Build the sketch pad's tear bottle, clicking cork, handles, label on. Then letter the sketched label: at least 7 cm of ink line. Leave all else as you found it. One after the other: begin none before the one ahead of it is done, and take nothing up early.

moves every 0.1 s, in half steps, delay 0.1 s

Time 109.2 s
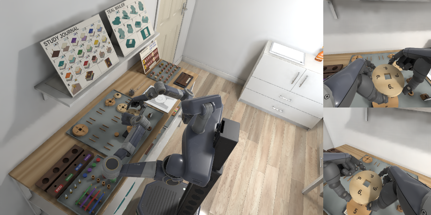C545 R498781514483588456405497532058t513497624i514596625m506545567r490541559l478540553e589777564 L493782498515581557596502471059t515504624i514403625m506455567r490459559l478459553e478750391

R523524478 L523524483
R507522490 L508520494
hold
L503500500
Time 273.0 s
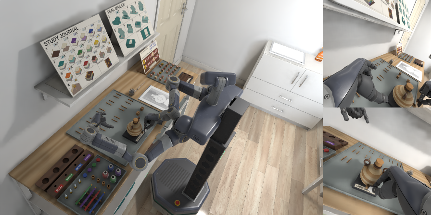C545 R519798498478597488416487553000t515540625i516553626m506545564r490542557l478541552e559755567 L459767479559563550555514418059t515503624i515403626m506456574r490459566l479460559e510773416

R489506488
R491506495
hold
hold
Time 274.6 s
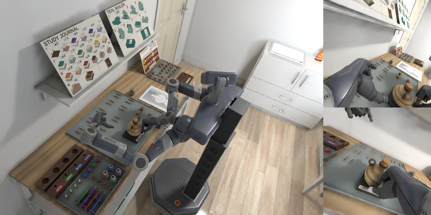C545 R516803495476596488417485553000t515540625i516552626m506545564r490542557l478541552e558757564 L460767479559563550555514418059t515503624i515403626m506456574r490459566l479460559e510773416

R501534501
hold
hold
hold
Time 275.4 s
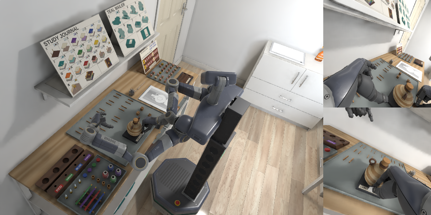C545 R516803495477597489416486553000t515540625i516552626m506545563r490543556l478542551e558757564 L459767479559563550555514418059t515503624i515403626m506456574r490459566l479460559e510773416

R504490501
hold
hold
hold
R503496500
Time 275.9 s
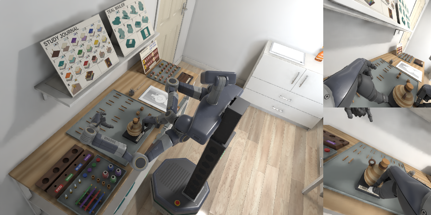C545 R516802495477597489416487553000t515540625i516553626m506545563r490543556l478542551e558756564 L459767479559563550555514418059t515503624i515403626m506456574r490459566l479460559e510772416

R503494500
hold
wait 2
R504500501t501509497i502491497
R504504501t500499500i500499500
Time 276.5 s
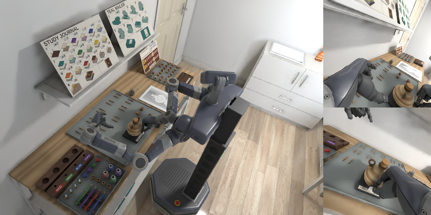C545 R516802495477597489416487553000t515541625i516553626m506545563r490543556l478542551e558756564 L459767479559563550555514418059t515503624i515403626m506456574r490459566l479460559e510772416

Rt500498500i500501500
Rt500497500i499502500
R503496500t500497500i499503500
R503490500t500495499i499507499m500499503r500499502l500499501
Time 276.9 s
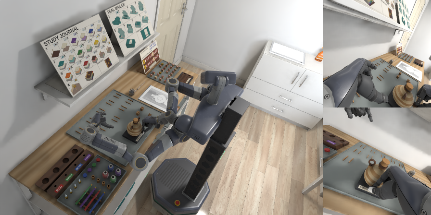C545 R516802495477597489416487553000t515538625i516554626m506545563r490543556l478542551e559756564 L459767479559563550555514418059t515503624i515403626m506456574r490459566l479460559e510772416

R503482500t500497499i499508498m500499506r500498506l501498505
R503474500m500499507r500499504l500499503
R503470500i500502500m500500507r500497504l501498506
R503466500r500498504
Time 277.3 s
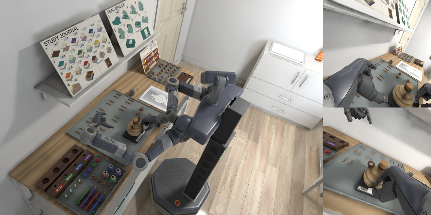C545 R516799495477597489416487553002t514534624i516560624m506543569r490542561l478540554e558755564 L459767479559563550555514418059t515503624i515403626m506456574r490459566l479460559e510772416

R511460497r500499505e500476494
R521454492m500500502l500500502e499470489
R529452486e499470486
R532456486e501462484
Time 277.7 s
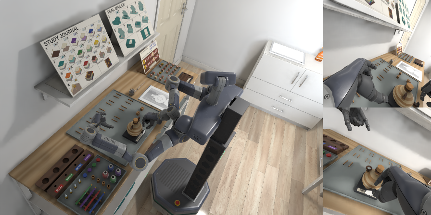C545 R518790494477597488416487553002t515534624i516559625m507544573r490540565l478539558e558750563 L459767479559563550555514418059t515503624i515403626m506456574r490459566l479460559e510773416

R528470487e502460486
R517486493e502474491
hold
hold
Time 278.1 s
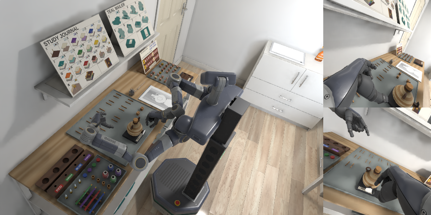C545 R523784491477597489417487553002t515534624i516559625m507543574r490540566l478539559e559743560 L460767479559563550555514418059t515503624i515403626m506456574r490459566l479460559e510773416

hold
hold
hold
Rt500495502i499507502
Rt500482503i498522503
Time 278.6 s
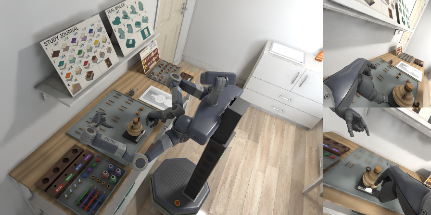C545 R523784491477597489416487553002t515534624i516559626m507543574r490540566l478539559e559743560 L459767479559563550555514418059t515503624i515403626m506456574r490459566l479460559e510773416

Rt500466501i499537500
Rt500461498i500538497
Rt501469496i501526495
hold
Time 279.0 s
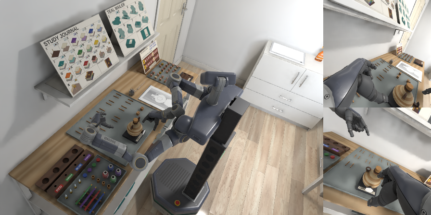C545 R523784491477597489416487553058t514498626i515599626m507544574r490540566l478539559e559743560 L459767479559563550555514418059t515503624i515403626m506456574r490459566l479460559e510773416

hold
hold
hold
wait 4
R501498520501500499500t500510502i500495501e507486519
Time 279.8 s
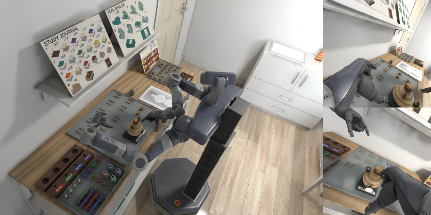C545 R523784491477597489416487553070t515488623i515602625m507544574r490540566l478539559e559743560 L459767479559563550555514418059t515503624i515403626m506456574r490459566l479460559e510773416

R497498543t500516501i500488501e516470542
R494498573501500496500t500516499e525480568
R491498597501500496500t500511494e533498589
R488498613501500496500t500510488i500494491e545504602
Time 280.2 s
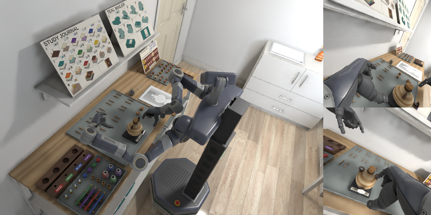C545 R522784503480597490416488553048t516504624i515590626m507544574r490540566l478539559e562739569 L459767479559563550555514418059t515503624i515403626m506456574r490459566l479460559e510773416

R485500618503500494500t500511485i500491486e557504605
R487504620503498494500t501512488i501490483e565508596
R487508620504498496500t501513493i501491489
R485516618504500496500t501509497i501490495e567534579
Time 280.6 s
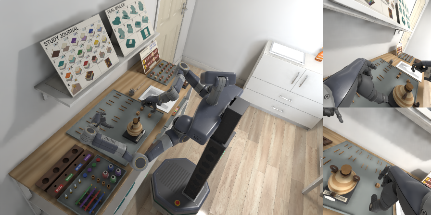C545 R519785529484598491415491552029t516517608i516579611m507544574r490540566l478539559e574740591 L459767479559563550555514418059t515503624i515403626m506456574r490459566l479460559e510773416

R485522618503500494500i501490499
R487528617503500494500t500501499i501494499
R488532615504500496500t500499500i501495500
R486536614504500496500t500499500e563526540
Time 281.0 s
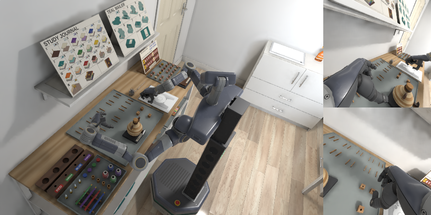C545 R515790555488599493415493552017t517524606i517569608m507544574r490540566l478539559e590747607 L459767479559563550555514418059t515503624i515403626m506456574r490459566l479460559e510773416

R485536616504500496500t500502500i500498500e561518533
R488534615504498496500t500504500e552522525
R488532615504498496500t500501500i500498499l501500500e546522520
R487536617503500497500t500503499i501495498m500500498r500500498l501500499e536518514
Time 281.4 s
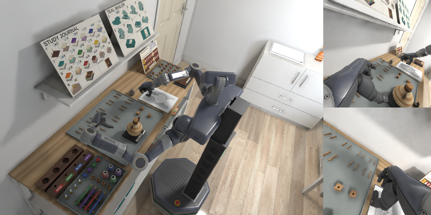C545 R512798580492600495414496551014t517526606i517566608m507544574r490540566l478539559e603752614 L459767479559563550555514418059t515503624i515403626m506456574r490459566l479460559e510773416

R486536614501500496500t500500499i500499500m499500500r501500500l501500500
R486532614504500496500t501505499i501497499m500500498r500500499l500500499
R488534615504500496500t500501501i499503501m500500501r500500501l500500501
R488536615504500496500e503520500
